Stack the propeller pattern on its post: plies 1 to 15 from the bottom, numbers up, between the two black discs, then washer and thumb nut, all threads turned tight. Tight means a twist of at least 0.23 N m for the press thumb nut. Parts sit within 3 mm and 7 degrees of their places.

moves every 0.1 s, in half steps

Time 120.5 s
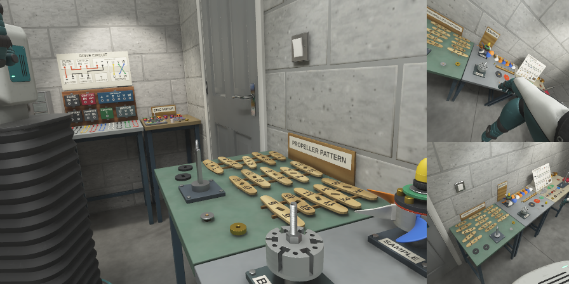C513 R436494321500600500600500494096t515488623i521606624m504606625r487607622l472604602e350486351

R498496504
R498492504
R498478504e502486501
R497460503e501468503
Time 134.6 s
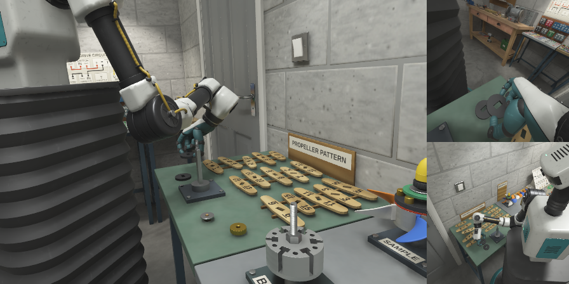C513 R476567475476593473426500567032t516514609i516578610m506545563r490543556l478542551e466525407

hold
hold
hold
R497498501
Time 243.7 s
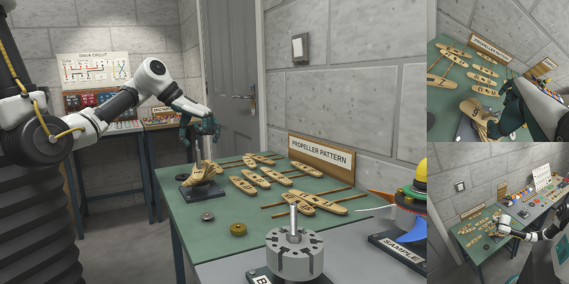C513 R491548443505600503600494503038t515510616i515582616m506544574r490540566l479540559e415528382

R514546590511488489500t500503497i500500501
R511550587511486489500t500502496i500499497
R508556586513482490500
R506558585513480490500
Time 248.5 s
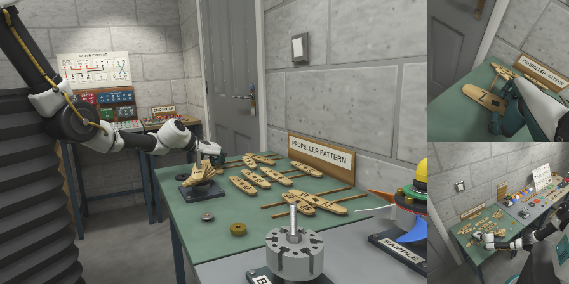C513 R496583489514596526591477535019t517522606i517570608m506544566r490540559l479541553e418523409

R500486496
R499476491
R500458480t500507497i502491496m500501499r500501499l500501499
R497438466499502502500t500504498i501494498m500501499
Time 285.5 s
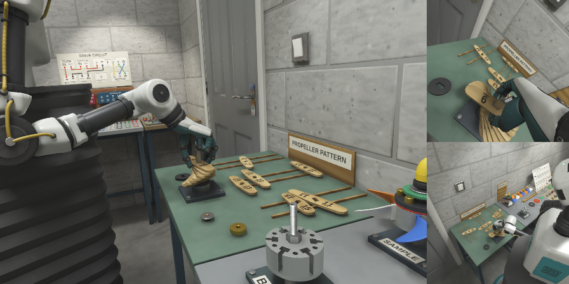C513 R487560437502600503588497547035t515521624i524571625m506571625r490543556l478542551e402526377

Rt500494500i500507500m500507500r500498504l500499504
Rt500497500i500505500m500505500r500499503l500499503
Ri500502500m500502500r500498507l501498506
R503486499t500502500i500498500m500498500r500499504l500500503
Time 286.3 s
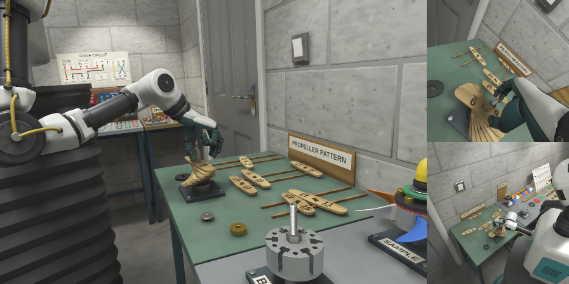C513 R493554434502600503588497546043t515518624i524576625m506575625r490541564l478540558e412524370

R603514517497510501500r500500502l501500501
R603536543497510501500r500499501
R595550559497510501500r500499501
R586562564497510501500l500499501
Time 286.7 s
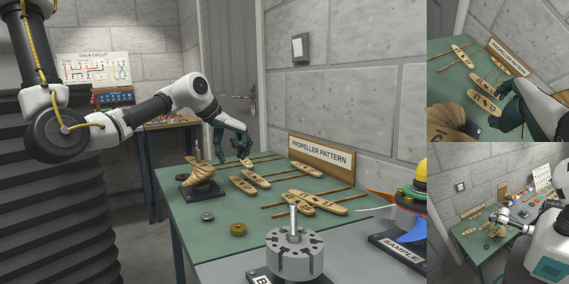C513 R513560440501600501591499540042t515518624i524576625m506575625r490540566l479540559e428526381

R579570565497512501500
R567570558498510499500
R552560548498508499500
R531542530498506499500
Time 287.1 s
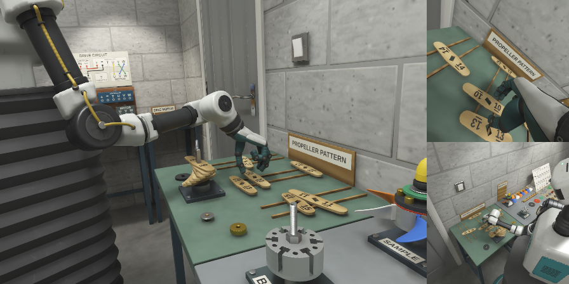C513 R527573450500600500594500534042t515518624i524576625m506575625r490540566l478539560e436525399

R513520516
hold
R497498503
hold
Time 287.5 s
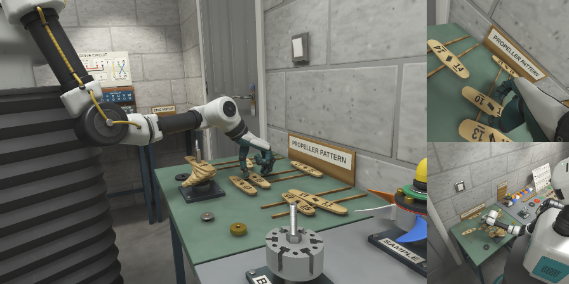C513 R528576452500600500595500533042t515518624i524576625m506575625r490540566l478539560e437525403

hold
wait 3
R496496498
hold
hold
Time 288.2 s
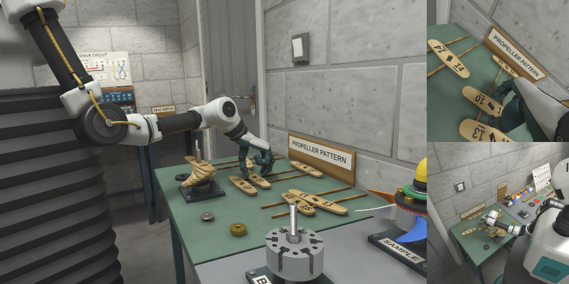C513 R528576452500600500594500533042t515518624i524576625m506575625r490540566l478539560e437525402

hold
R500502500
R500506500
R497510501
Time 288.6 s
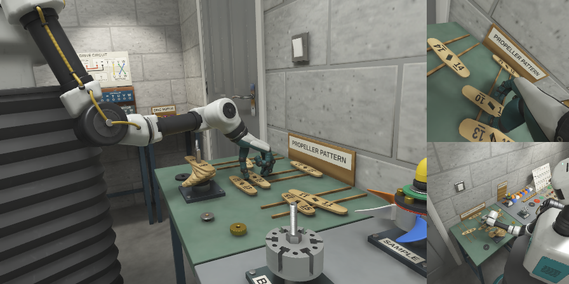C513 R528577452500600500594500533042t515518624i524576625m506575625r490540566l478539560e437525403

R497512501
R497510501
R500506500t500504500i500495500m500495500
R497502501
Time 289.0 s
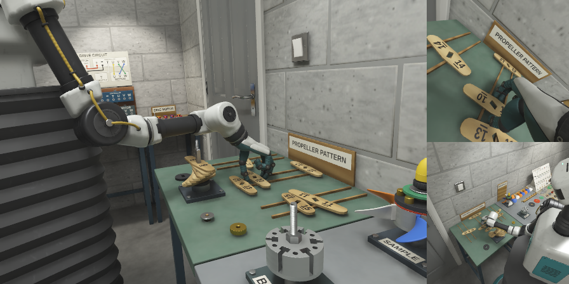C513 R528580452500600500594500533038t515520624i524573625m506573625r490540566l478539560e437525403

R497500501t500504500i500495500m500495500
Rt500504500i500495500m500495500
Rt500499500i499501500m500495500
Rt500503500i499499500m500499500
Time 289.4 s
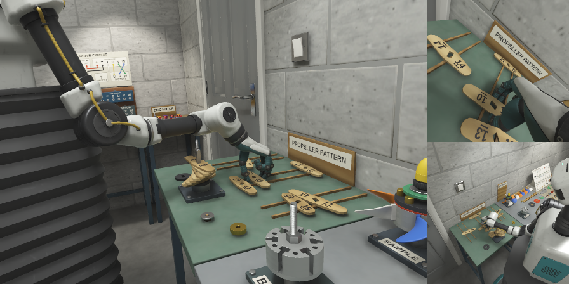C513 R528580452500600500594500533035t515520624i524571625m506569626r490540566l478539560e437525403

Rt501511498i499496499m500497498r500500498l500501498
Rt501518496i499492498m500494497r500500497l501500497
R493486497t501518495i499492498m500493497l501501497
R483462493t501518496i499490498m500491498r500500497l501501497
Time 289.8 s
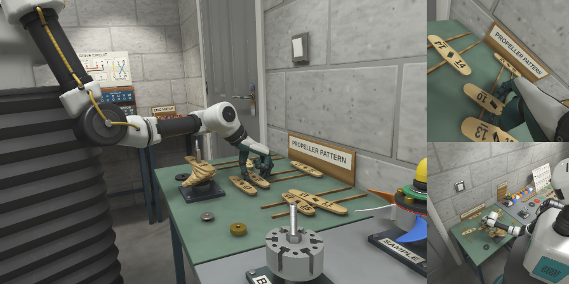C513 R528579452500600500594500533032t515523624i523570625m506569625r490540563l479540557e437525403

R465434485501498498500r500500497
R445414477500494500500r500500497l500500498
R428402470500492500500r500500497l500500498
R424396468500492500500
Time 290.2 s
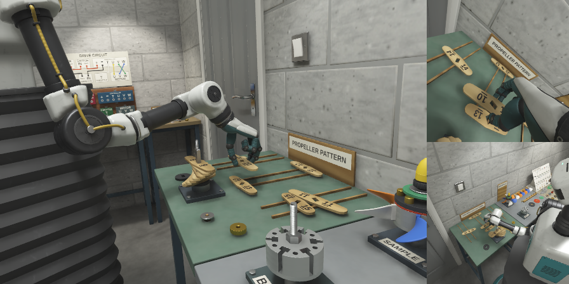C513 R519565448501600500594499535032t515522624i524570625m507569625r490540560l479540554e430527394

R422396468500490500500i499491498m499492497r500501497l500501498
R424398468499486502500
R420406469497480501500
R411420469497472501500r500501498l500501498
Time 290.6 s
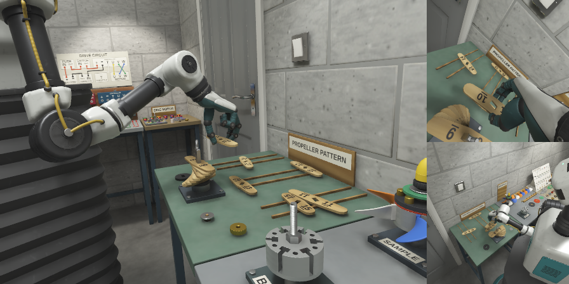C513 R503544440502600499589499545032t515522624i524570625m506569625r490541558l478541552e425527383

R408446472497468501500
R416480478499474502500
R441502486499484502500r499502499
R469508496
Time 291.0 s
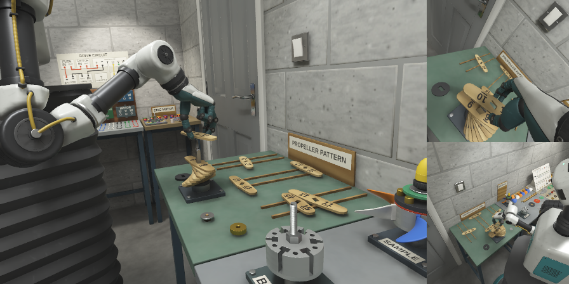C513 R488540436501600499581499558032t515522624i524570625m506569625r490542556l478542550e417525372

R490502502
hold
hold
hold
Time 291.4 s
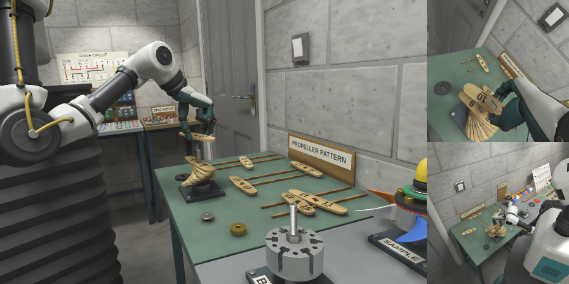C513 R488541436501600499581500558032t515522624i524570625m506569625r490543556l478542550e416525372

hold
hold
R500500504
hold
hold
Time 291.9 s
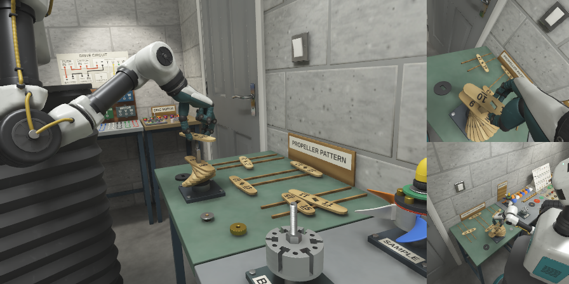C513 R488541436501600499581500558032t515522624i524570625m506569625r490543556l478542550e416525372

hold
R499502502503496499500
R497508501503494499500
R497512501
R498514504501498498500
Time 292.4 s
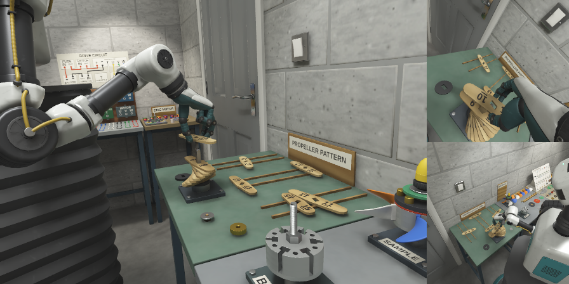C513 R488542436501600500580499561032t515522624i524570625m506569625r490543556l478542550e416524369

R498524504
R498532504
R498532504
R501522503
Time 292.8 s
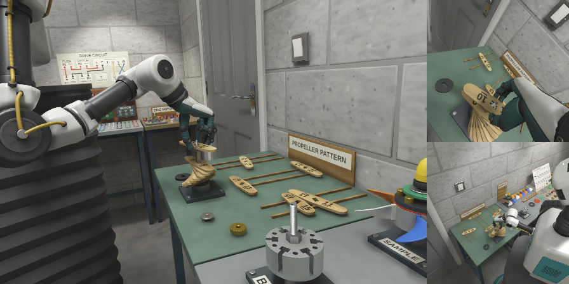C513 R488548436502600500579498561032t515522624i524570625m506569625r490543556l478542550e412524370

R501518503
R499520502
R498524504
R497528501
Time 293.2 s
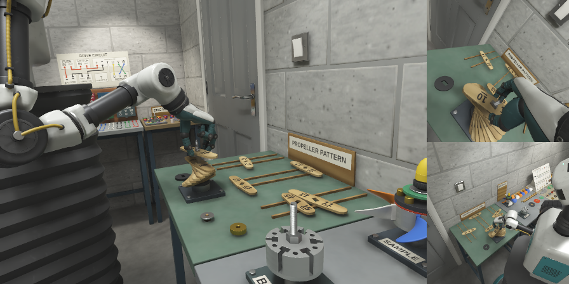C513 R488552436502600500579498561032t515522624i524570625m506569625r490543556l478542550e410524370

R498530504
R499530502
R499520502
R499510502t501513497i499493499m500494498
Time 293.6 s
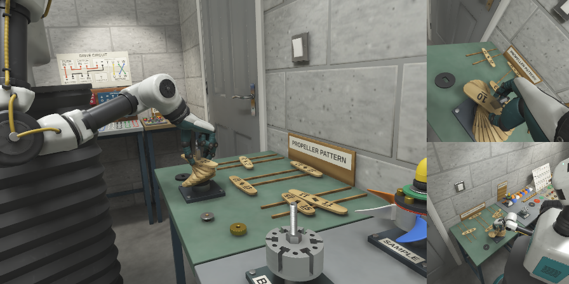C513 R488558436502600500579498561032t515523624i524570625m506569625r490543556l478542550e408524371

Rt500505499i500498499m500498499
Rt500499500i500501500m500501500
Rt500497500i500503500m500503500
Rt500495500i500505500m500505500
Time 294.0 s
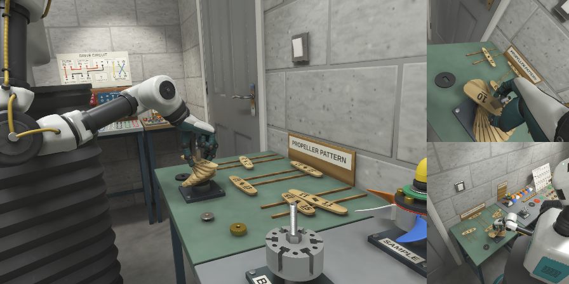C513 R488559436502600500579498561036t515521624i524572625m506571625r490543556l478542550e408524371

Rt500494500i500506500m500507500r500498504l500498504
Rt500497500i500504500m500505500l500499503
Rr500498507l501498506
R505488498t500502500i500498500m500499500l501499502
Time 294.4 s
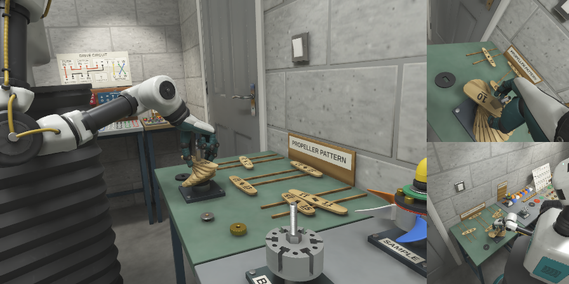C513 R488559436502600500579498561046t515516624i524577625m506577625r490541561l478540555e408524371

R515472489500502500500i500498500r500500504l500500502
R535462473501506503500r500500502l500500502
R559464457505512504500r500500502
R578478444507516505500r500500502
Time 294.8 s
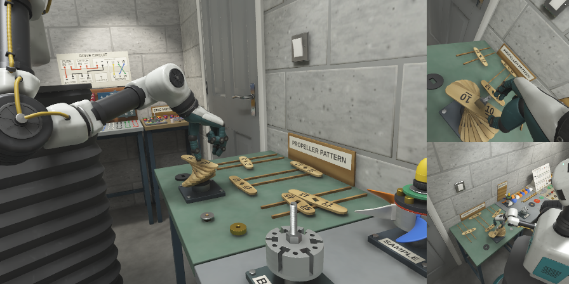C513 R494553432501600502582498558043t515518624i524575625m506576625r490540564l478540557e420519359

R586500439508520506500l500500502
R590520440508522506500
R590536446508522506500l501500501
R587548452508520506500
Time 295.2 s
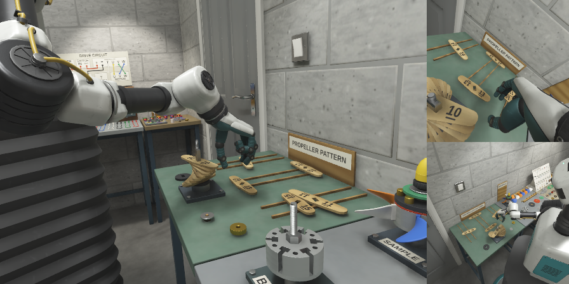C513 R511556420497600507589499546043t515518624i524575625m506576625r490541566l478540559e439502344

R588554455509518504500
R588558455507516503500
R587556454506514502500
R579552457506512502500
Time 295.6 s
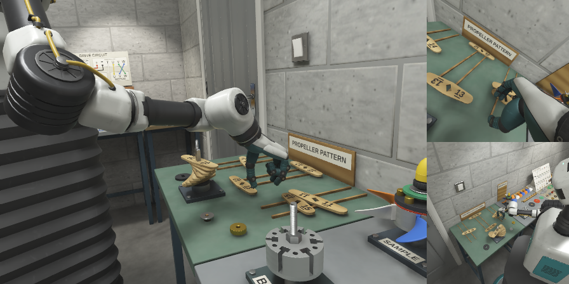C513 R528567411495599513593500536043t515518624i524575625m506576625r490541566l479540559e444504349

R565542464504510502500
R545528475503508499500
R524512490
R508504497500502500500
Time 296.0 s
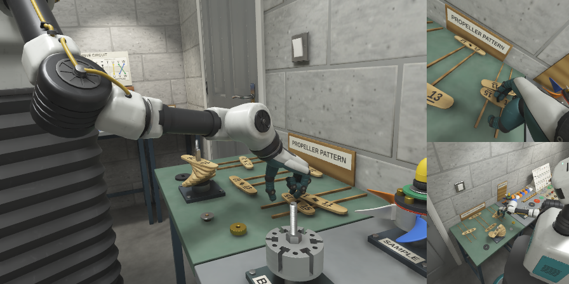C513 R539574405495599516595500531043t515518624i524575625m506576625r490541566l479540559e448506355

hold
hold
hold
R498504504
R498510504
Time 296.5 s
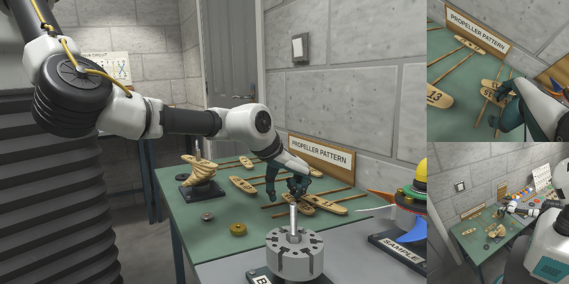C513 R539575405494599516595500531043t515518624i524575625m506576625r490541566l479540559e448507355

R498514504501502498500
R499512502
R497510501
R496506500
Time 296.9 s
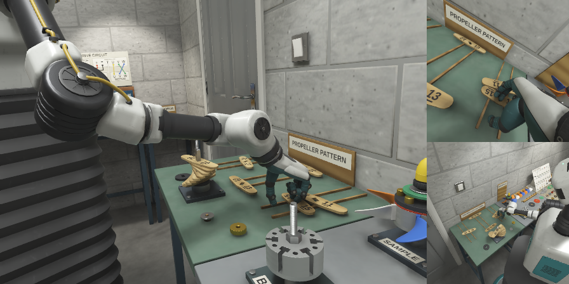C513 R539577406495599517595499530042t515518624i524575625m506575625r490541566l479540559e447509357

R490504498
R483504495
R476504494
R474502494
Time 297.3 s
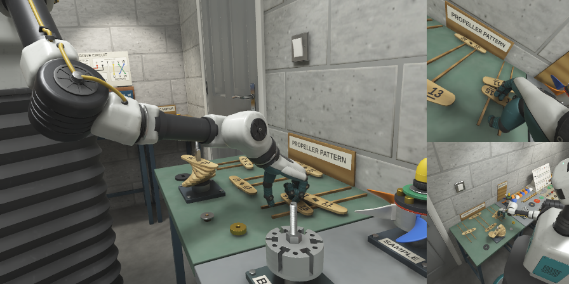C513 R537578405496599517595498530044t515518624i524577626m506577626r490541566l479540559e446508355

hold
R490498498i500498500m501498500
R496492498i500498500
R500486500497498501500t500499500i500499500m500499500
